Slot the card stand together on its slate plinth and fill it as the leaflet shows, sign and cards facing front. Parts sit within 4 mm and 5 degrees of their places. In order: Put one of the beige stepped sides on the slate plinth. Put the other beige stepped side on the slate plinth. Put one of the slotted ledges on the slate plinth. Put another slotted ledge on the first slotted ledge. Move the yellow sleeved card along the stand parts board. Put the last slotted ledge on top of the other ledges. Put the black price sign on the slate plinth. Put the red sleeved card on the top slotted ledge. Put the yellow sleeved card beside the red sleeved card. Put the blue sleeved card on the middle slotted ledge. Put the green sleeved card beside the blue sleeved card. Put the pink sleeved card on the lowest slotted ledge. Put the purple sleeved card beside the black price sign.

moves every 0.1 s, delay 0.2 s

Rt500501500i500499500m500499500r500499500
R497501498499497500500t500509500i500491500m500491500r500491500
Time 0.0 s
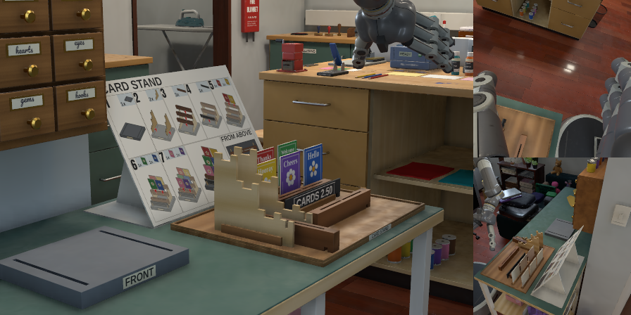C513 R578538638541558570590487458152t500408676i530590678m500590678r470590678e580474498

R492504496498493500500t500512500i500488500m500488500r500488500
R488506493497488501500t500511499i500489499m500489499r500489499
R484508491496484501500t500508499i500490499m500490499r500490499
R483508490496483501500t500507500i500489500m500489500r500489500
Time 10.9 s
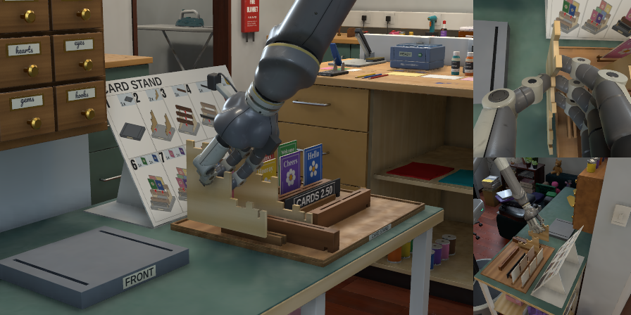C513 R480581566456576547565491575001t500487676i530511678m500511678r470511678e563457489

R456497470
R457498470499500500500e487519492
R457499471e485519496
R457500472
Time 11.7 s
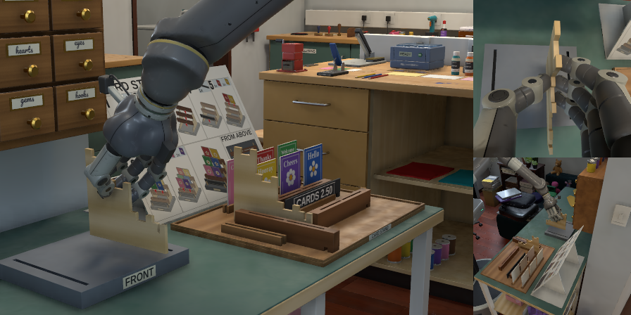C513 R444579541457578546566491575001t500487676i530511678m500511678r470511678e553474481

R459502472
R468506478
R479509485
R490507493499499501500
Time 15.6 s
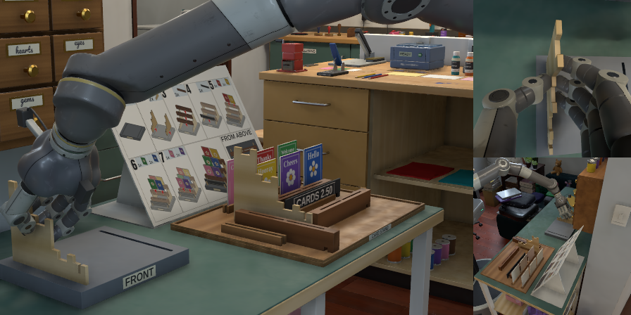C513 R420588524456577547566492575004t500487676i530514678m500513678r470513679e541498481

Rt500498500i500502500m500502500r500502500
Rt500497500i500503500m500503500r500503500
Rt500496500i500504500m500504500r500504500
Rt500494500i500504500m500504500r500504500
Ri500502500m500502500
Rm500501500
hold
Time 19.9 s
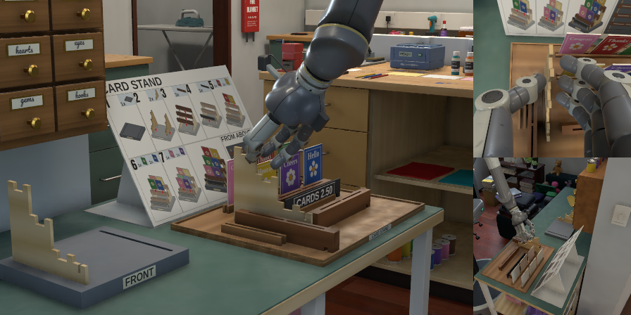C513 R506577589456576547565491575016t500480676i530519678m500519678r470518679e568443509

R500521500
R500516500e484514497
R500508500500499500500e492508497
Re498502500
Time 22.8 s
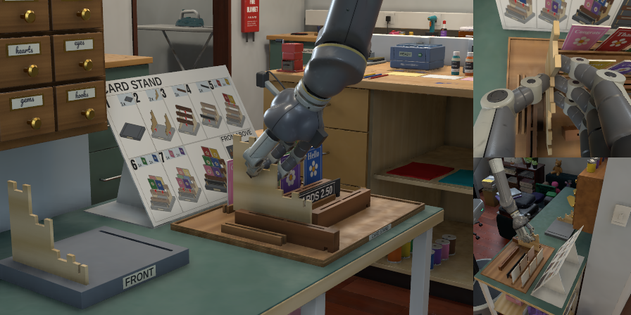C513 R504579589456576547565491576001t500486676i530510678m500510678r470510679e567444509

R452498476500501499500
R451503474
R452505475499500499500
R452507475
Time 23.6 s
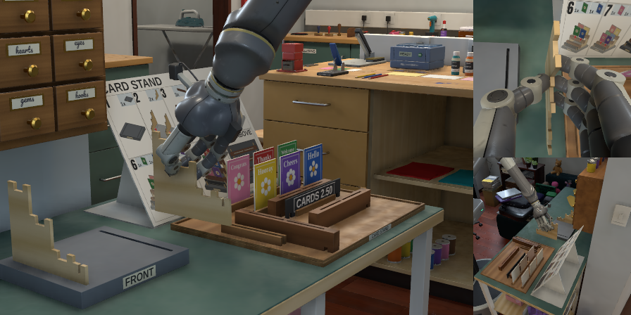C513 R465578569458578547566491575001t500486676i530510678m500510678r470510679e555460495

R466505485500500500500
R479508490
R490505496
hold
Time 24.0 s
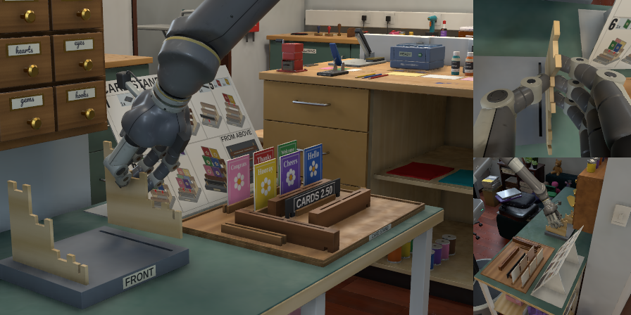C513 R448581561459578547566490574001t500486676i530510678m500510678r470510679e548469494

hold
hold
hold
R501502500
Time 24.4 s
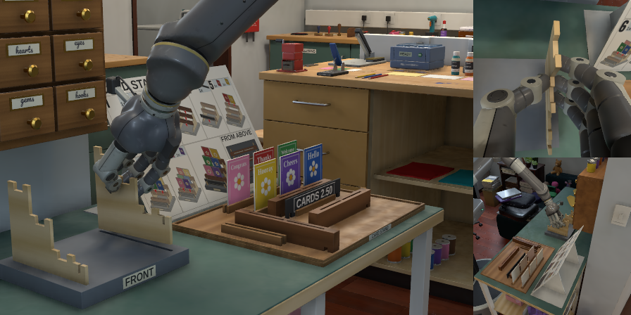C513 R447582560459578546566491575001t500486676i530510678m500510678r470510679e547470494

R501504500499500499500
R500505500
R500504501
R500503501
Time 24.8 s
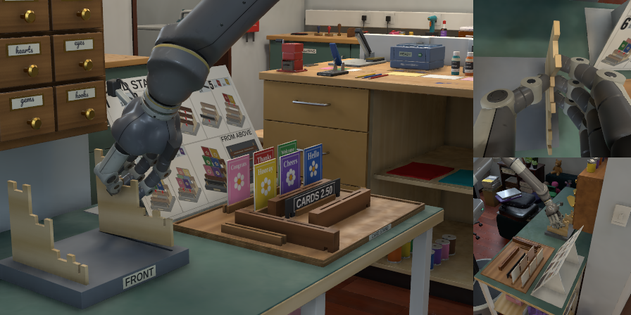C513 R447583560459579546566491575001t500486676i530510678m500510678r470510679e547470494

R499502501
R499502500501500501500
R501503500501500502500
R502503499501500502500
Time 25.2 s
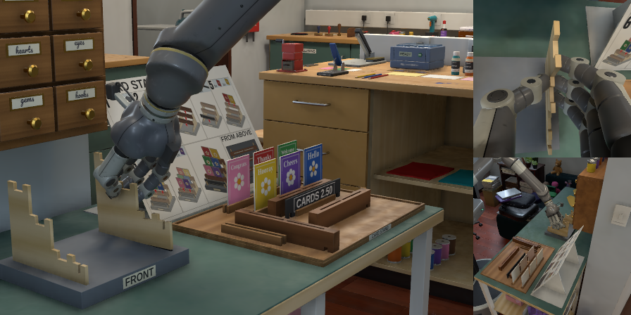C513 R446585561459579546566491575001t500486676i530510678m500510678r470510678e546471494

R501504499501500501500
R501506498501500501500
R502507498501500501500
R502505499501500501500
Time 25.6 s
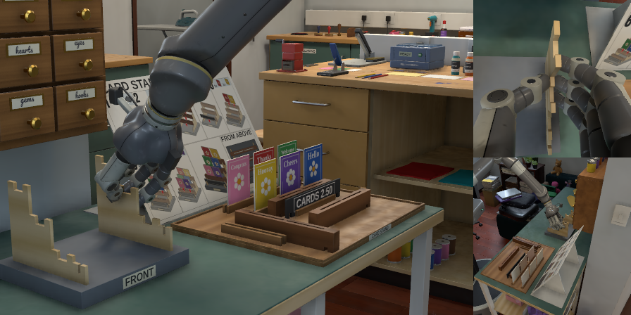C513 R447587560457577547566491574001t500486676i530510678m500510678r470510679e546473491

R501503500
hold
hold
Rt500507497i500496498m500497498r500496498
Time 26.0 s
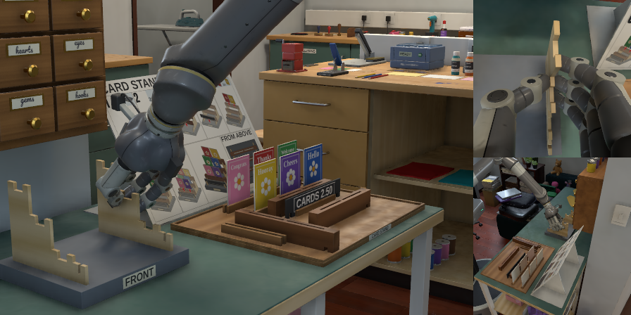C513 R447588560456576548566491574002t500485676i530511678m500511678r470510679e546475490

Rt500501500i500499500m500499500r500499500
Rt500498500i500501500m500502500r500501500
Rt500497500i500503500m500503500r500503500
Rt500496500i500504500m500504500r500504500
Rt500495500i500507500m500506500r500508500
Rt500497500r500506500
hold
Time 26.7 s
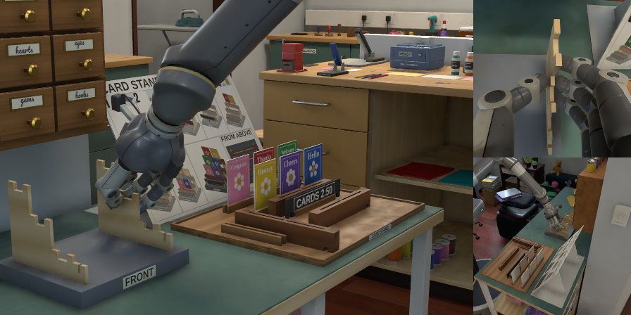C513 R447588560457576548566491574010t500481676i530515679m500515678r470515679e546475490

Ri500501499r500501499
hold
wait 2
R503484498
R508470495t500496500i500504500m500504500r500504500
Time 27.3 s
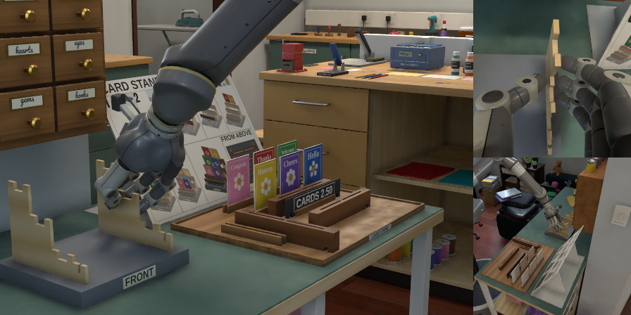C513 R447588560457576548566491574015t500480676i530518678m500518678r470518678e546475490

R522470492498499498500t500494500i500506500m500506500r500506500
R536479494496500495500
R543493501493500492500
R547506509491500490500
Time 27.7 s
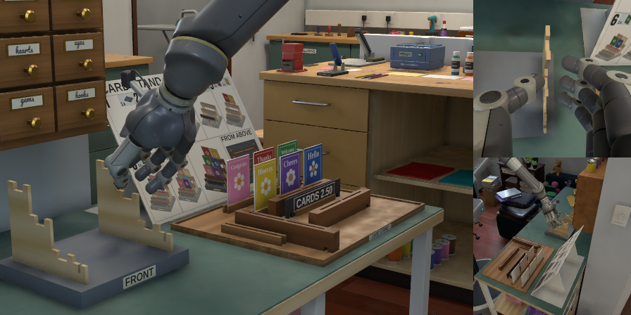C513 R457577557459579545565491575024t500475676i530523678m500523678r470523678e556462491

R548514513491500489500
R548516513491500489500e507476543
R549516512490500489500
R549515514490500489500
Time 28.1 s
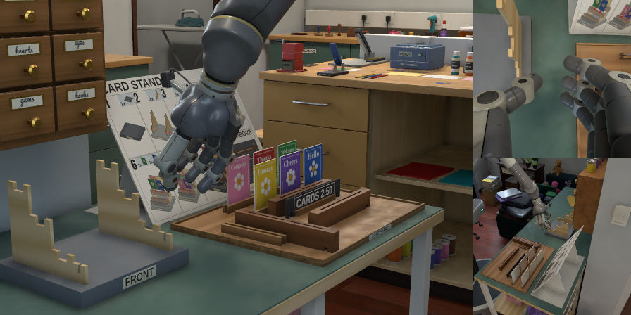C513 R478582561471589534564491576027t500474676i530524678m500524678r470524678e560450507

R548515514490500489500
R547515513490500489500
R547514514490500489500
R544513514491500489500
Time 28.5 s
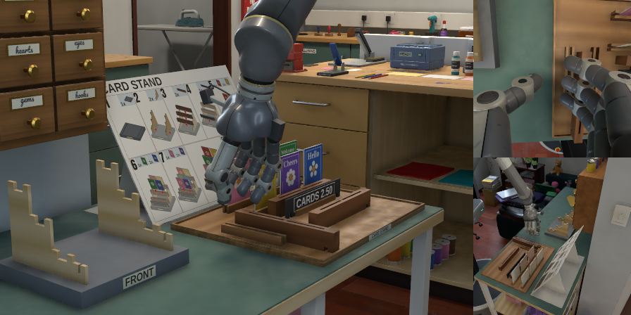C513 R499589567486597521562492578027t500474676i530524678m500524678r470524678e563443524

R535510511493500491500
R524507507495500494500
R513504504497500497500
hold
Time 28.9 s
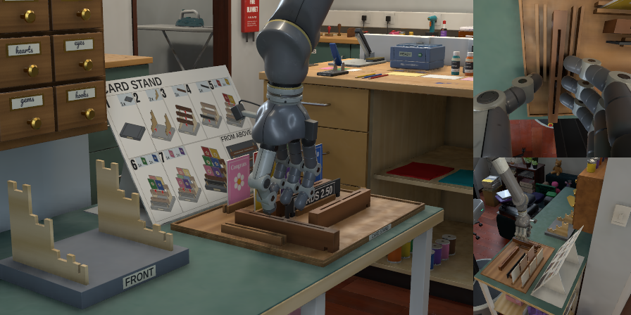C513 R515593571498599511561493579027t500474676i530524678m500524678r470524678e564442535

R500500500
hold
hold
hold
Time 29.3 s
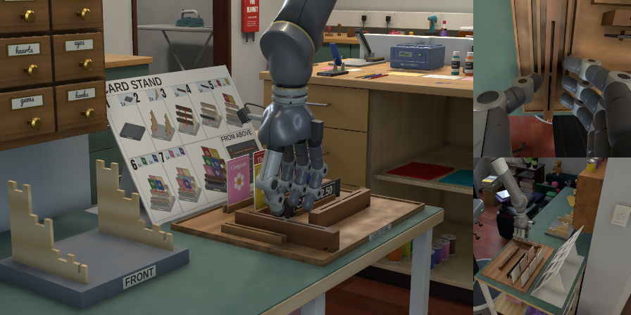C513 R516594572498600510561493579027t500474676i530524678m500524678r470524678e564442536

hold
R501501500
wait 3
R499509500
R499519500
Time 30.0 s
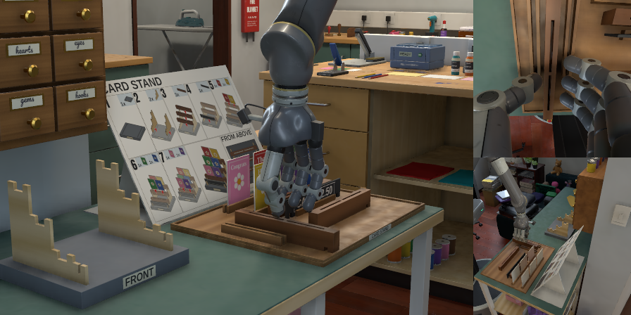C513 R517594572499600510561493579027t500474676i530524678m500524678r470524678e563442536

R500521500
R500517500500501500500
R501510500
hold
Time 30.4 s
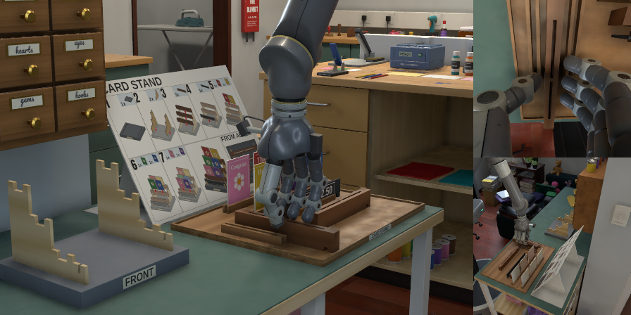C513 R516601572499600510561493579027t500474676i530524678m500524678r470524678e557447538

hold
Rt500504500i500497500m500496500r500496500
Rt500505500i500491500m500495500r500491500
Ri500495500m500495500r500496500
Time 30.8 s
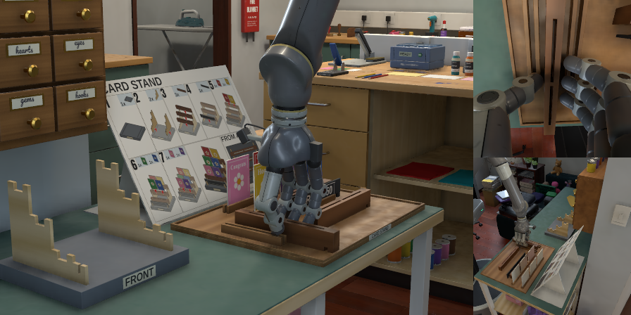C513 R516603572499600510562493578026t500475676i530524678m500524678r470524678e557447538

Rt500505500i500496500m500495500r500495500
Rt500499500i500501500m500495500r500501500
Rt500504498i500498499m500498499r500497499
Rt500512495i500493498m500495498r500493498
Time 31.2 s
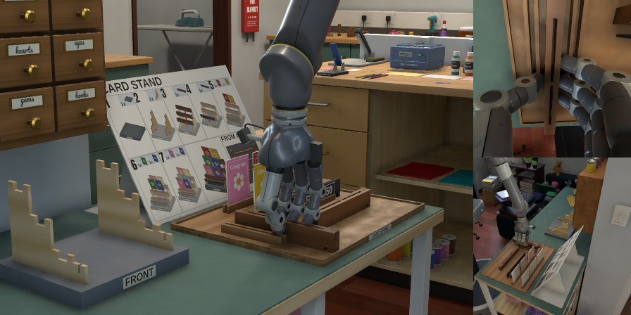C513 R516603572499600510562493578017t500478676i530519678m500518679r470519678e557447538

Rt500520491i500490496m500492496r500490496
R500499500t500521491i500490496m500491496r500490496
R500494501i500491497
R500489501r500491497
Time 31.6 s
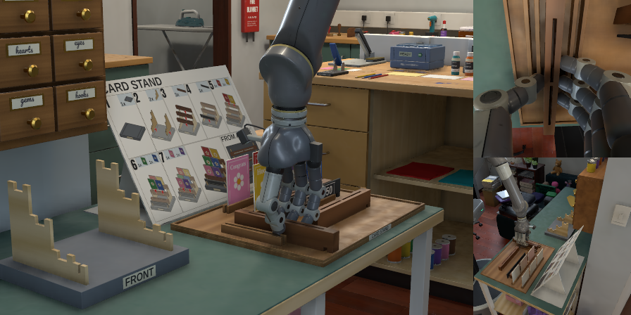C513 R516603571499600510562493578015t500479675i530517677m500517677r470517677e557447538

R501488500
R500489500m500491497
R500493500
hold
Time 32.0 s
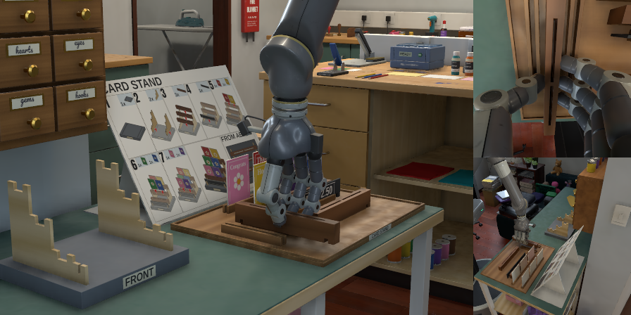C513 R517598572499600510562493578015t500480675i530517677m500517677r470517678e560445537

hold
R492498497500495500500
R484496493500490500500
R479494489501487500500
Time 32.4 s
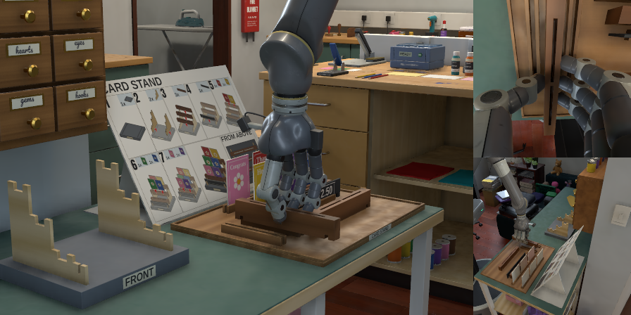C513 R515597571498600510559493580015t500480675i530518677m500518677r470517678e560444536

R475492486501484500500
R475490485501483500500
R475488486501483500500
R475486485501482501500
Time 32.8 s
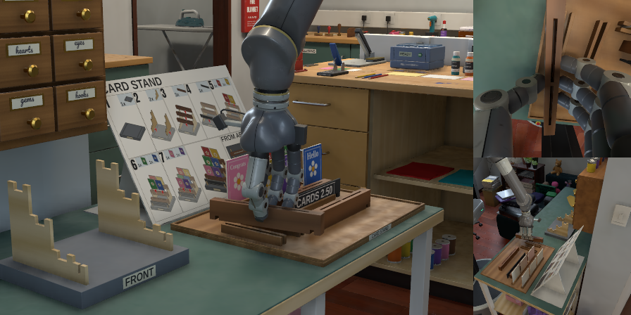C513 R505594565496599511539492592015t500480675i530518677m500518677r470517678e560445534

R476485484501482501500
R477485484501483501500
R476486483501483501500
R476489482501483500500
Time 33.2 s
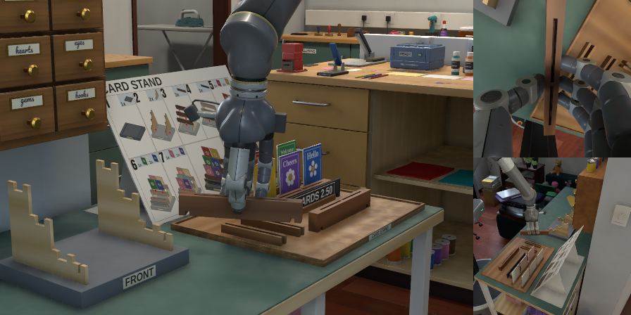C513 R494587559492599511513490599015t500480675i530518677m500518677r470517678e561444532

R475492482502483500500
R473497483501483501500
R472500485501483501500
R471502487501483500500
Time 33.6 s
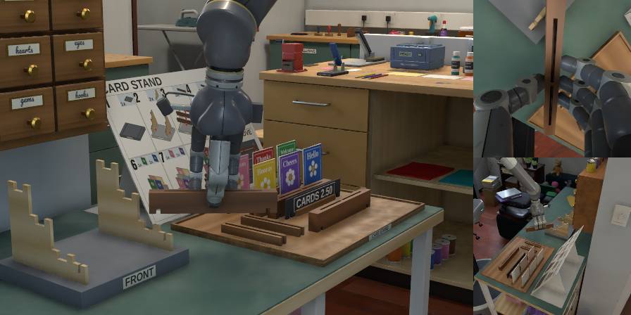C513 R482584551489599511487488598015t500480675i530518677m500518677r470517678e559446531

R469501486501483500500
R469500487501483501500
R469499488501483501500
R471497488501483501500
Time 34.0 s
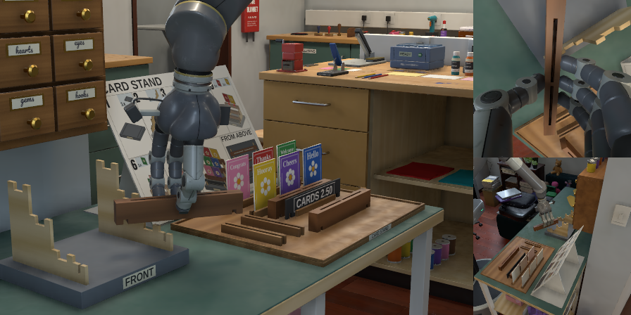C513 R469585545487599509461486591015t500480675i530518677m500518677r470517678e552451532

R472496487501483501500
R473495486501483501500
R473494487501483501500
R474496487501483501500
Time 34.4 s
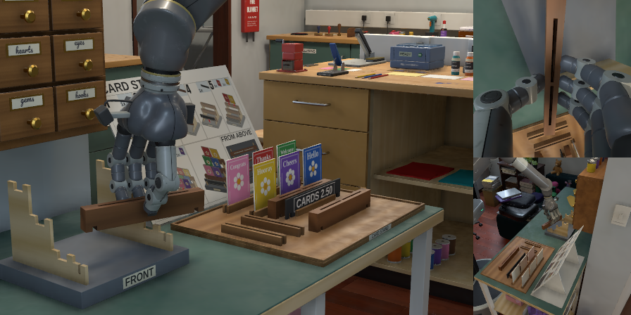C513 R456583539484598507439484577015t500480675i530518677m500518677r470517678e547457533

R477500487501484501500
R485509491501490501500
R493516495500495500500t500519492i500490496
R498512498
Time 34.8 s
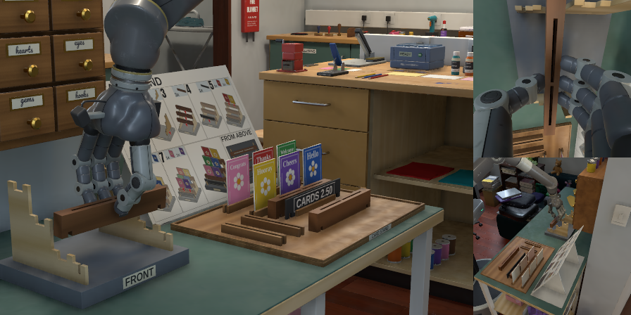C513 R446584533482598505423483562015t500480675i530518677m500518677r470517678e542462533

R499504500
hold
hold
hold
